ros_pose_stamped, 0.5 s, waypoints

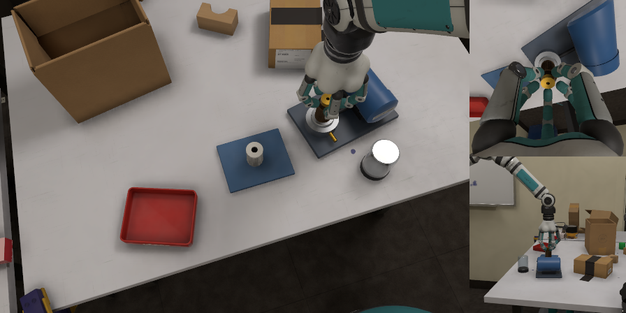R 700 0 118, 0 0 -100, -98 -19 0, 32, tips 0 -24 146, 23 -8 147, 14 19 147, -14 20 146, -23 -7 146. Camera 386 280 791, 38 -10 -92, -39 -92 -6
pose: {position: {x: 0.7000, y: 0.0005, z: 0.1182}, orientation: {x: -0.770, y: 0.638, z: -0.001, w: 0.001}}
gripper: {position: 0.0318}
thumb: {thumb_x: 0.0000, thumb_y: -0.0237, thumb_z: 0.1460}
index: {index_x: 0.0231, index_y: -0.0076, index_z: 0.1469}
middle: {middle_x: 0.0138, middle_y: 0.0195, middle_z: 0.1466}
ring: {ring_x: -0.0140, ring_y: 0.0196, ring_z: 0.1464}
little: {little_x: -0.0226, little_y: -0.0074, little_z: 0.1463}

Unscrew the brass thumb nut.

pose: {position: {x: 0.7001, y: 0.0007, z: 0.1180}, orientation: {x: -0.787, y: 0.617, z: 0.000, w: -0.001}}
gripper: {position: 0.0069}
thumb: {thumb_x: 0.0000, thumb_y: -0.0139, thumb_z: 0.1469}
index: {index_x: 0.0194, index_y: -0.0060, index_z: 0.1465}
middle: {middle_x: 0.0116, middle_y: 0.0154, middle_z: 0.1470}
ring: {ring_x: -0.0084, ring_y: 0.0122, ring_z: 0.1466}
little: {little_x: -0.0143, little_y: -0.0044, little_z: 0.1465}
